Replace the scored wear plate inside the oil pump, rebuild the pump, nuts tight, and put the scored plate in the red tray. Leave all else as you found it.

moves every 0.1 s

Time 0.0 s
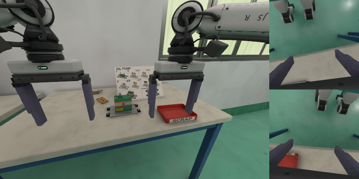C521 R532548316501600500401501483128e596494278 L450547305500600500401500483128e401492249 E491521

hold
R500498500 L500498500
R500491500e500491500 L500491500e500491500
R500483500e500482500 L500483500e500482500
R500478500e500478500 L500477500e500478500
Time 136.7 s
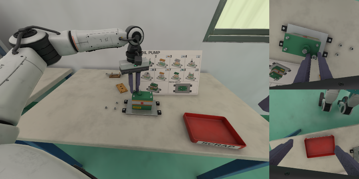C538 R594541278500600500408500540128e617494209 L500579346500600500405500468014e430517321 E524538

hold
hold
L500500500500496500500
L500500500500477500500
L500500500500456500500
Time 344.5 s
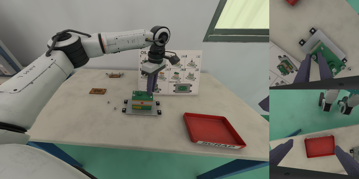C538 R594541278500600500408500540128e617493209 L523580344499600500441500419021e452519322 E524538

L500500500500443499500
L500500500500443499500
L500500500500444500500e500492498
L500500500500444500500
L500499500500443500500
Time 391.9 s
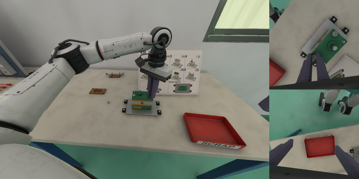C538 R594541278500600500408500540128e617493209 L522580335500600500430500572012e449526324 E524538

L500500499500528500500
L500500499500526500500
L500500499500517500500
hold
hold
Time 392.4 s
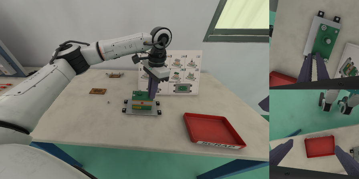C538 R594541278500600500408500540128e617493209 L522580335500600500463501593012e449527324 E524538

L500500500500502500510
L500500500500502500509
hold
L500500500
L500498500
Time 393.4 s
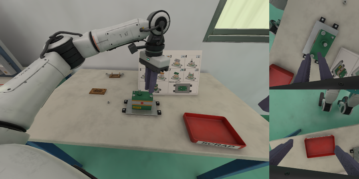C538 R594541278500600500408500540128e617494209 L519570336500600500451500587021e445520323 E524538

L453495511500459501500e456489495
L449504512500457500500e452498494
L449510512499456500500e454505493
L450514512499456500500e457508491
L452518512499457501500
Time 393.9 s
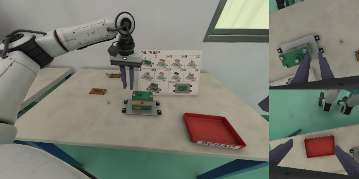C538 R594541278500600500408500540128e617494209 L493570342501600500403501525025e420520319 E524538

L453522511500457501500
L455525511500456501500
L458529510500456500500
L461534509500457500500
L469536507500460500500
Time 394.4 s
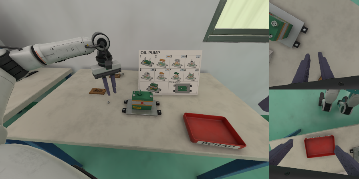C538 R594541278500600500408500540128e617494209 L466587349500600500422500438025e401528311 E524538

L477536505500465500500
L487531503500472500500
L494524502500478500500
L498513501500488500500
L499504500
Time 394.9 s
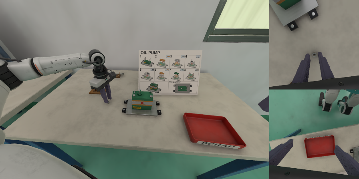C538 R594541278500600500408500540128e617494209 L459601350500600500460500409025e396534309 E524538

hold
hold
L500506500500499500500
L500511499500497501500
L500511499
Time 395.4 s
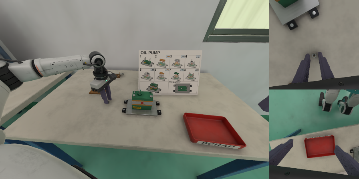C538 R594541278500600500408500540128e617494209 L459604350500600500462500408025e396535309 E524538

L500509500
hold
hold
L501500500500500499475
hold
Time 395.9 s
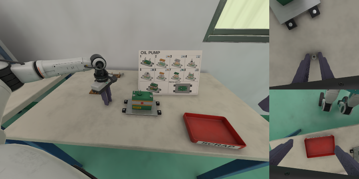C538 R594541278500600500408500540128e617494209 L459606350500600500462500407025e396535309 E524538

L500500500500500500500
hold
hold
hold
L500499500
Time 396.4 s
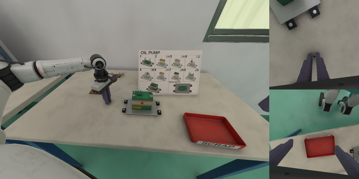C538 R594541278500600500408500540128e617494209 L459606350500600500462500407012e396535309 E524538

L500493500
L500486500
L500483500
L500484500
L500491500
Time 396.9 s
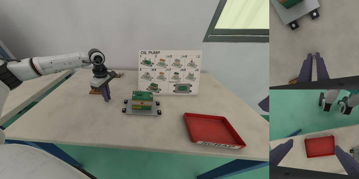C538 R594541278500600500408500540128e617494209 L459600350500600500462500407012e396534309 E524538

L500497500
hold
hold
L509493499
L519484498
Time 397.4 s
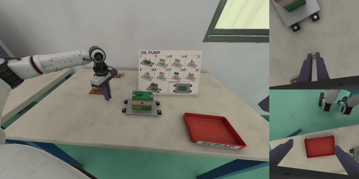C538 R594541278500600500408500540128e617494209 L460598350500600500462500407012e397533309 E524538

L528476497e521486513
L535472497
L537470496
L538470496
L539470496
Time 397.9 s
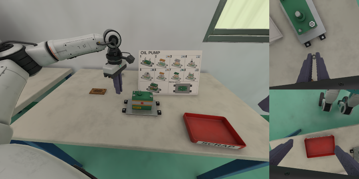C538 R594541278500600500408500540128e617494209 L481581348500600500462500407012e411525317 E524538

L539472496
L537475497
L533480497
L526489497
L519497498
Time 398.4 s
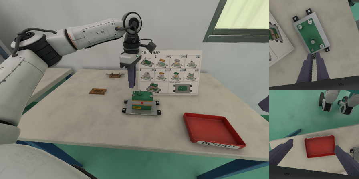C538 R594541278500600500408500540128e617494209 L498570346500600500462500407012e429519321 E524538

L510500499
hold
hold
L500501500500501500500
hold
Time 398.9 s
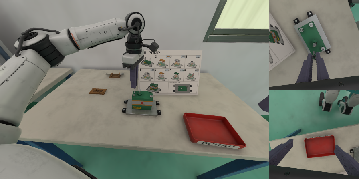C538 R594541278500600500408500540128e617494209 L500570346500600500461500408012e431519322 E524538

hold
L500510501500499500500
L501519501
L500520500e498505501
L500516500500504500500
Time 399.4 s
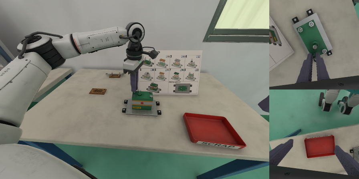C538 R594541278500600500408500540128e617494209 L501578346500600500461500408012e431521322 E524538

L500508500500523500500
L501503500500544500500
L501503500500554500500
L501503500500556500500
L501502500500556500500
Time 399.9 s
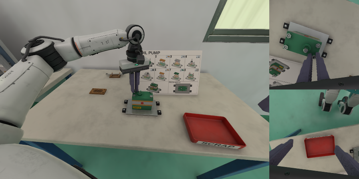C538 R594541278500600500408500540128e617494209 L501578346500600500408500460012e430524323 E524538

L501502500500556500500e499502500
L501502500500556500500
L501502500500556500500
L501501500500556500500
L501500500500552500500
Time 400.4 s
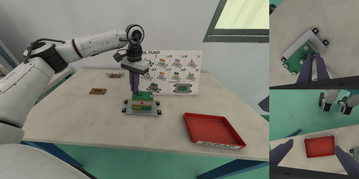C538 R594541278500600500408500540128e617494209 L501578346500600500421500561012e431525323 E524538

L501498500500532500500
L501496500500511500500
hold
hold
L501495500500500500510
L501495500500500500505
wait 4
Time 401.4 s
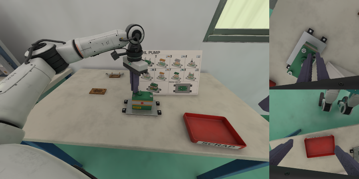C538 R594541278500600500408500540128e617493209 L501578346500600500441500581012e431526323 E524538

hold
hold
L500501499500498500500
L500500500500488500500
L499498500500476500504
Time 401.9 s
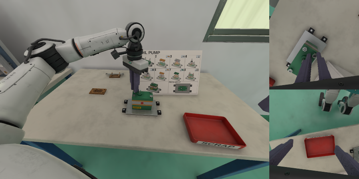C538 R594541278500600500408500540128e617494209 L501577346500600500435500576017e431525323 E524538

L499498499499463500500e500494499
L500500500499452500500
L500500500500447500500
L500500500500446500500
L500500500500446500500
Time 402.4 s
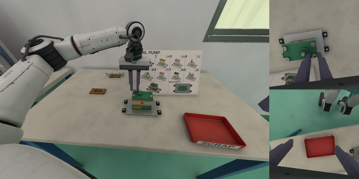C538 R594541278500600500408500540128e617494209 L501576346500600500400500497021e431523323 E524538

L500500500500446500500e500494499
L500500500500446500500
L500500500500446500500
L500500500500446500500
L500499500500446499500
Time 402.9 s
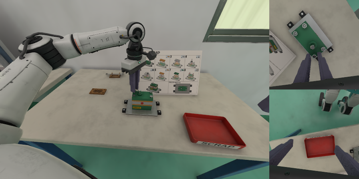C538 R594542278500600500408500540128e617494209 L501577346499600500452500412021e431521322 E524538

L500500500500446499500e499493498
L500500500500446500500
L500500500500446500500
L500500500500446500500
L500500499500446500500
